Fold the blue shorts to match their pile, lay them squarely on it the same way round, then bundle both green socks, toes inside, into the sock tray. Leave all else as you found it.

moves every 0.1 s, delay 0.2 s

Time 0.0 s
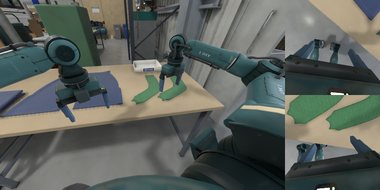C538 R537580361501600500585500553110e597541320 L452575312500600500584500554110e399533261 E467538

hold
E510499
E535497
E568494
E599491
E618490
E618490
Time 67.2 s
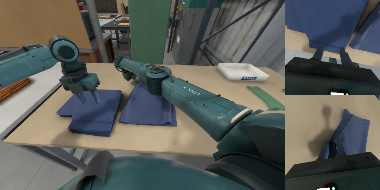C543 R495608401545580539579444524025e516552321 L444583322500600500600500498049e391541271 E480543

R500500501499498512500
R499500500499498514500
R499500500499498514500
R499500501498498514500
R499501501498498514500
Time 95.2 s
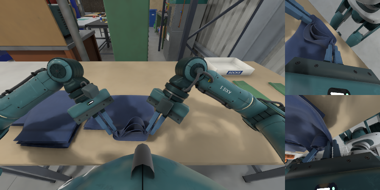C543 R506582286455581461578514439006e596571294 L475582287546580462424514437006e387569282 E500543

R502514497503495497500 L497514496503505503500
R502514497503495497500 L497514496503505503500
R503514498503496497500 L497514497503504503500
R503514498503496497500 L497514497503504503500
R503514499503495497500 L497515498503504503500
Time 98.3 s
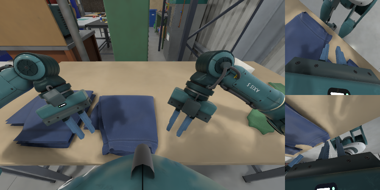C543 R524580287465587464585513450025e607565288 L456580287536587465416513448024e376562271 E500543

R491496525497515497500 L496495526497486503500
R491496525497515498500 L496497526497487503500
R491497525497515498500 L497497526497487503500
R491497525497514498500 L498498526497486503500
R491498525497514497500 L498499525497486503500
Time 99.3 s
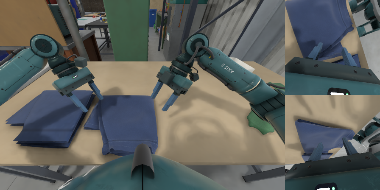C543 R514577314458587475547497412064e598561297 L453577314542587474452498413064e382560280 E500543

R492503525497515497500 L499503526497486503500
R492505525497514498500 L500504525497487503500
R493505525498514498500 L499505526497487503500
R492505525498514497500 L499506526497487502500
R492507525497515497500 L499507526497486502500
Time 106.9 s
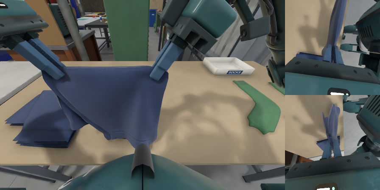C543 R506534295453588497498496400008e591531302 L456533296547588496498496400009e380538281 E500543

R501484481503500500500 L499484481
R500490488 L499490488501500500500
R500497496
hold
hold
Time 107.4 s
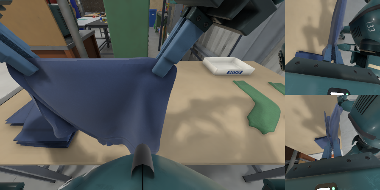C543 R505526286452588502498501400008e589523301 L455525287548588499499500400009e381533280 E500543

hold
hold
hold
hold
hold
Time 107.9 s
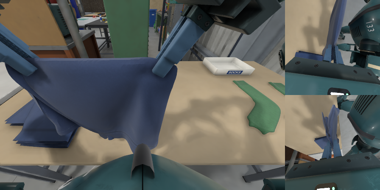C543 R506526285452588501498501400008e589523300 L455525286548588499499500400009e381533280 E500543

hold
hold
hold
hold
hold
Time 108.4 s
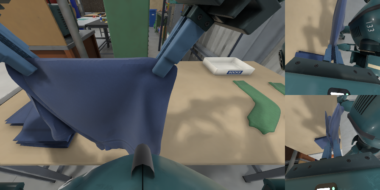C543 R506526285452588501498501400008e589523300 L455525286548588499499500400009e381533280 E500543

hold
hold
hold
hold
hold
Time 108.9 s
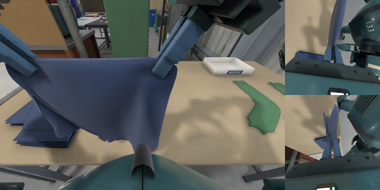C543 R506526285452588501498501400008e589523300 L455525286548588499499500400009e381533280 E500543

hold
hold
hold
hold
hold
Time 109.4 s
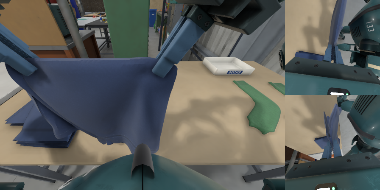C543 R506526285452588501498501400008e589523300 L455525286548588499499500400009e381533280 E500543

hold
hold
hold
hold
hold
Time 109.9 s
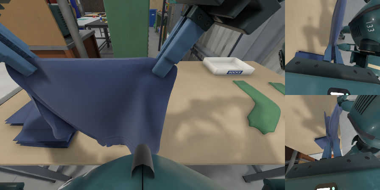C543 R506526285452588501498501400008e589523300 L455525286548588499499500400009e381533280 E500543

hold
hold
hold
hold
hold
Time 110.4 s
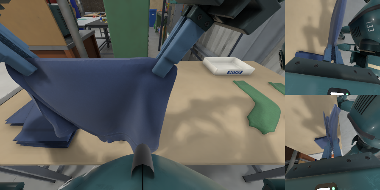C543 R506526285452588501498501400008e589523300 L455525286548588499499500400009e381533280 E500543

hold
hold
hold
hold
hold
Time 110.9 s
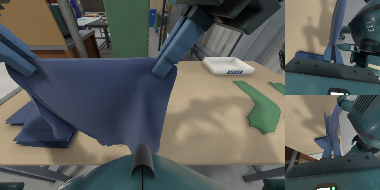C543 R506526285452588501498501400008e589523300 L455525286548588499499500400009e381533280 E500543

hold
hold
hold
hold
hold
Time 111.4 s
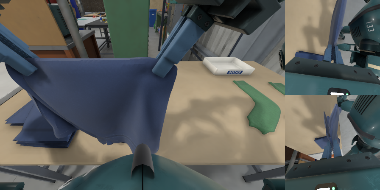C543 R506526285452588501498501400008e589523300 L455525286548588499499500400009e381533280 E500543

hold
hold
hold
hold
hold
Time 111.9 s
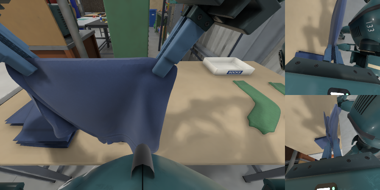C543 R506526285452588501498501400008e589523300 L455525286548588499499500400009e381533280 E500543

hold
hold
hold
hold
hold
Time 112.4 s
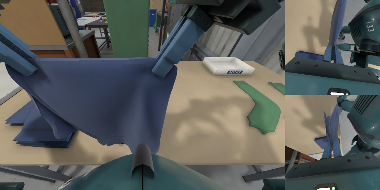C543 R506526285452588501498501400008e589523300 L455525286548588499499500400009e381533280 E500543

hold
hold
hold
hold
hold
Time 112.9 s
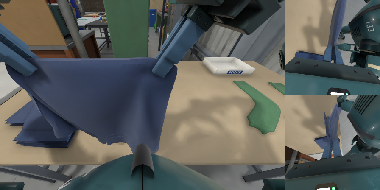C543 R506526285452588501498501400008e589523300 L455525286548588499499500400009e381533280 E500543

hold
hold
B500501500
B500504500
B500508500
B500513500
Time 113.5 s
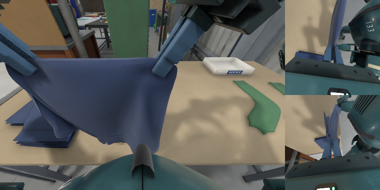C543 R506526285452588501498501400008e589523300 L455525286548588499499500400009e381533280 E500543

B499517500
B499520500
R500499500 B499523501
B500526501
B500529500
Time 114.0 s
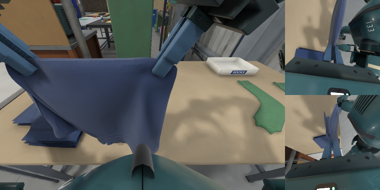C543 R506526286452588501498501400008e591523300 L455525286548588499499500400009e382533280 E500543

B500532500
B499534500
B499536500
B499537500
B499538500
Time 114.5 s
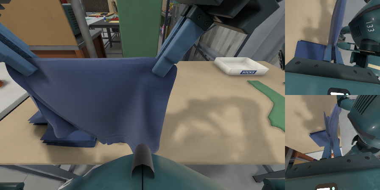C543 R505526286452588501498501400008e591523300 L455525287548588499499500400009e383533280 E500543

B499539501
B499539501
B499539500
B499538500
B500536500
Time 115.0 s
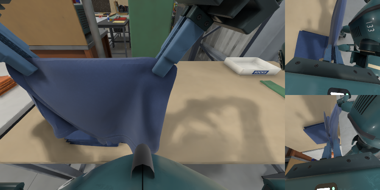C543 R506526286452588501498501400008e591523300 L455525287548588499499500400009e383533280 E500543

B500535500
B499534500
B499531500
B499528501
B500525501
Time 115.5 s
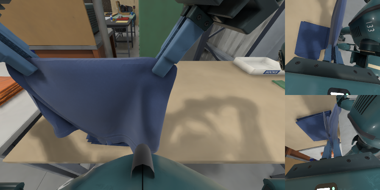C543 R506526286452588501498500400008e591523300 L455525287548588499499500400009e382533280 E500543

B500522500
B500519500
B499515500
B499511500
B500507500
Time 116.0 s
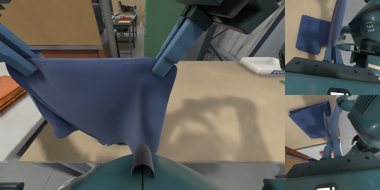C543 R505526286452588501498500400008e590523300 L455525287548588499499500400009e382533280 E500543

hold
hold
hold
hold
hold
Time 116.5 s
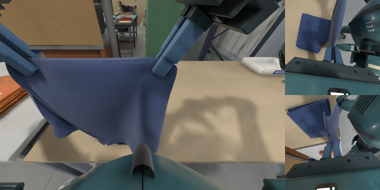C543 R505526286452588501498501400008e589523300 L455525287548588499499500400009e380533280 E500543

R500500500 L500500500
hold
hold
hold
hold
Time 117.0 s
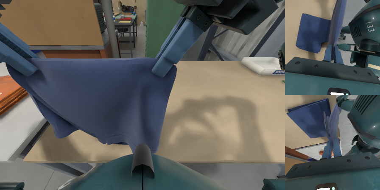C543 R505526286452588501498501400008e589523300 L456525287548588499499500400009e381533280 E500543

hold
hold
hold
hold
R498507495499500500500 L496507496499500500500
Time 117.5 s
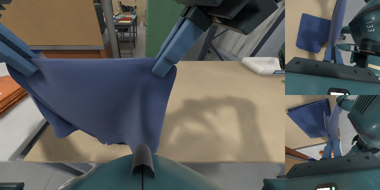C543 R505526286452588501498501400008e589523300 L456525287548588499499500400009e381533280 E500543

R495515491498500500500 L494515493498500500500
R495518492498500500500 L494519494498500500500
R497517496498500500500 L496518497498500501500
R499516501497500500500 L498516502498500501500
R500515506497500499500 L499515506498500501500
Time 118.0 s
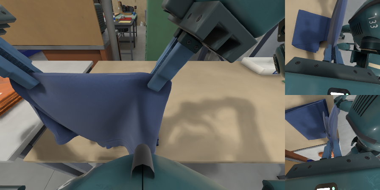C543 R504532283452588499498498400008e589525301 L454531285548588497499497400009e378537276 E500543

R500515510498500499500 L499515509497501500500
R500514513498500500500 L499515512497501500500
R500514515498500500500 L500515515498500501500
R501514517498501500500 L500514517498500501500
R501513518498501500500 L499513518498500500500
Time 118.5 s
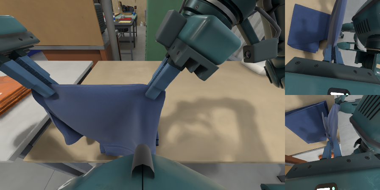C543 R503540287453588495498493400008e590532302 L453539289547588492498492400009e376542274 E500543

R500513519498500500500 L499514519498500500500
R500514520497500499500 L499513520498500501500
R500514520 L500513520498500501500
R500513519498500500500 L500514518498500501500
R500513518498500500500 L499514517498500501500
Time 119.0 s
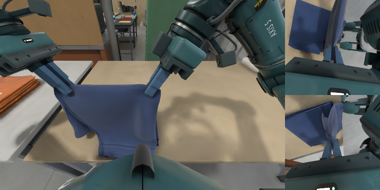C543 R503548298454588491498488401008e592541302 L453548300546588488497488401009e378547277 E500543

R500514517498500500500 L499514516498500500500
R500514515498500499500 L500514515498500500500
R500514515498500499500 L499514515498500501500
R500514515497500500500 L499514515498500501500
R500514515 L500514515498500500500
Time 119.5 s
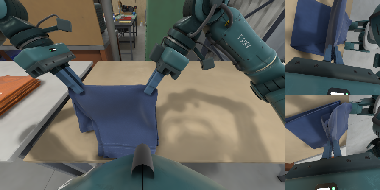C543 R503555306454588487498485401008e592545302 L453555308546588484497484401009e380550279 E500543

R500514515498501500500 L500514515498500500500e504504504
R500514515498501499500 L499514515498500501500e503501504
R500515515497500499500 L499514515498500501500e504502505
R500515515497500500500 L500514514497500500500e506507506
R500514515498500500500 L500514515497500500500e507506507
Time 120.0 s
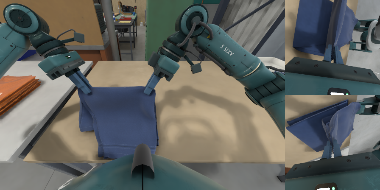C543 R503563314454587484497480402008e591550302 L453562316545587481497480402009e382553282 E500543

R500513515498500500500 L499514515498500501500
R500513515498500500500 L499514515498500501500
R500513515498500500500 L500514515498500501500
R500514515498500499500 L500514515498500501500e506501506
R500514516497501499500 L500513516498500500500e504496505
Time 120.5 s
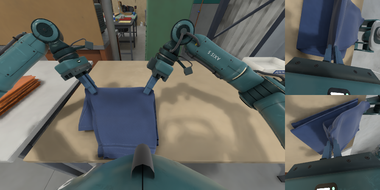C543 R503570322454587480498476403008e589554303 L453570324544587476497475403008e385556285 E500543

R499513516 L500512516498500500500e505496506
R500513516498500500500 L500513516498500500500
R500512516498500500500 L500513516498500501500
R500513516497500500500 L500513516498500501500
R500513517 L500512516498500501500
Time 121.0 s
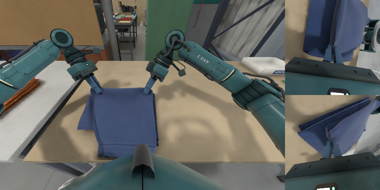C543 R503578331455586476497472404008e586557304 L453577333544586473497471404008e389556289 E500543

R500512517498500500500 L500512517498500500500
R500512517498501500500 L499513517498500500500
R500512517498501499500 L499513517498500501500
R499511516498500499500 L500512515498500501500
R500507511 L500507510
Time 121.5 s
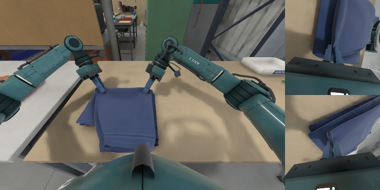C543 R503585340455585472497467406008e581558305 L453584341543585469497467406009e395557294 E500543

hold
hold
L500501501
hold
hold
hold
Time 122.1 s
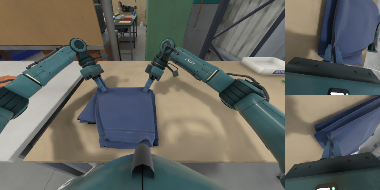C543 R503587343456585471497466406009e577558307 L453586345542584468497465406009e399558297 E500543

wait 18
R501503504499500500500 L501503504500500500500
R502504507 L502505507
R502505509499500500500 L502506509499500500500
R503505509499500500500 L502506509
R503506510 L503506509499500501500
R503507509500500499500 L503507508
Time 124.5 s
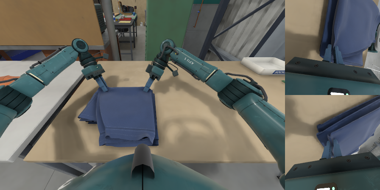C543 R503588345455584469497464407009e576558307 L453587347543584466497464407009e401558298 E500543

R503506507500500499500 L502506506
R502505504500500499510 L501505504500500500510
R501505505501500499508 L501505504500500500509
R500504506501500500511 L500504505501500500513
R500502506 L500501505
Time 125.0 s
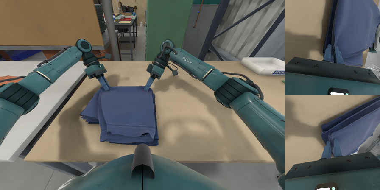C543 R505589348455583467497462408015e574558308 L454588350542583464497462407013e405557301 E500543

R500501509 L500501507
R499500511 L500500510
R499499513 L500500513
R499500515 L500500515
R499499515 L500499516
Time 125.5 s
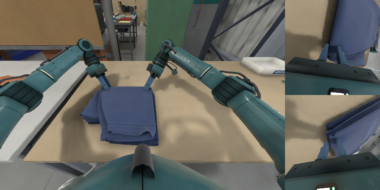C543 R505589352455583467497462407027e571556309 L454588353542584465497463407026e408556302 E500543

R499495514 L499494515
R499488512500500500504 L500488512500500500504
R499478507 L500478507
R499468501 L500468502
R501462492 L500462493e491480498
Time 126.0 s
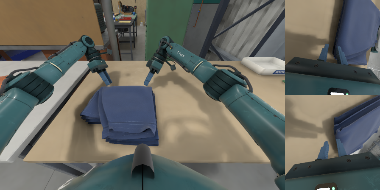C543 R504587359455583467497462407029e562551310 L454586361543583465496463407030e417551307 E500543

R501462486 L500463486
R501476489e510496499 L500476488e485487494
Re504498500
hold
R500500501500500500500 L500501500500500500500
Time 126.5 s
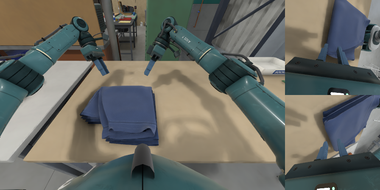C543 R504569356455583468497463407031e564544311 L454569357542584465497463407030e414542306 E500543

R500500500 L500500500
hold
B500499500
B500497500
B500496500
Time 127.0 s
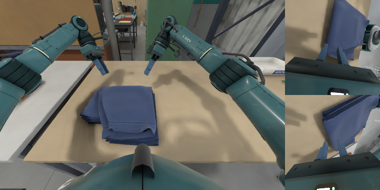C543 R504570356455583468497463407031e564544310 L454569357542584465497463407030e413542306 E500543

B500494500
B500493500
B500491500
B500489500
B500487500
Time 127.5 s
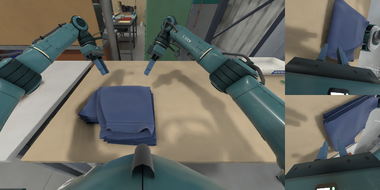C543 R504570356455583468497463407031e564544310 L454569357542584465497463407030e413542306 E500543

B500486500
B500484500
B500483500
B500481500
B500479500
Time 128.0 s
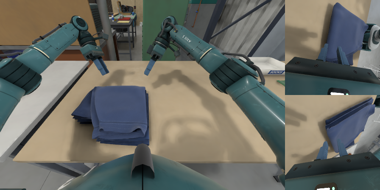C543 R504570356455583468497463407031e564544310 L454569357542584465497463407030e413542306 E500543

B500478500
B500477500
B500476500
B500474500
B500472500
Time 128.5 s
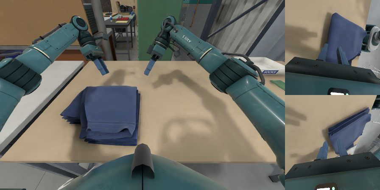C543 R504570356455583468497463407031e564544310 L454569357542584465497463407030e413542306 E500543

B500471500
B500470500
B501469500
B501468500
B500466500
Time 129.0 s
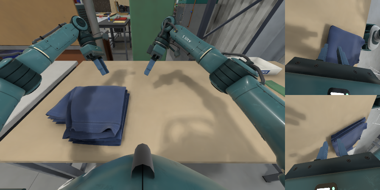C543 R504570356455583468497463407031e564544310 L454569357542584465497463407030e413542306 E500543

B500466500
B500465500
B500464500
B500463500
B500462501
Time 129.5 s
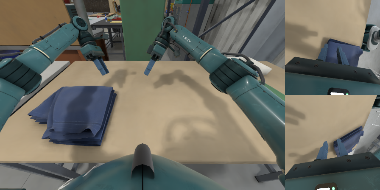C543 R504570356455583468497463407031e564544310 L454569357542584465497463407030e413542306 E500543

B500461501
B500461500
B500461500
B500460500
B500459500
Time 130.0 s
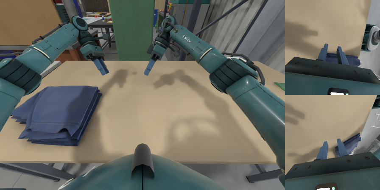C543 R504570356455583468497463407031e564544310 L454569357542584465497463407030e413542306 E500543

B500459500
B500459500
B500458500
B501459500
B501458500
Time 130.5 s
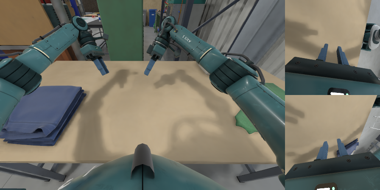C543 R504570356455583468497463407031e564544310 L454569357542584465497463407030e414542306 E500543

B500458500
B500458500
B500458500
B500458500
B500459500
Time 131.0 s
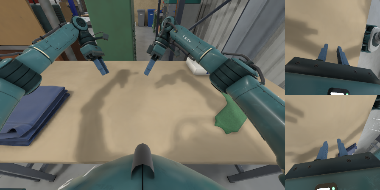C543 R504570356455583468497463407031e564544310 L454569357542584465497463407030e413542306 E500543

B500460500
B500460500
B500460500
B500460500
B500461500
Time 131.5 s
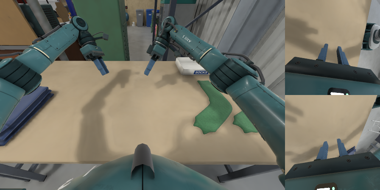C543 R504570356455583468497463407031e564544310 L454569357542584465497463407030e413542306 E500543

B500462500
B500463500
B500464501
B501464501
B501465500
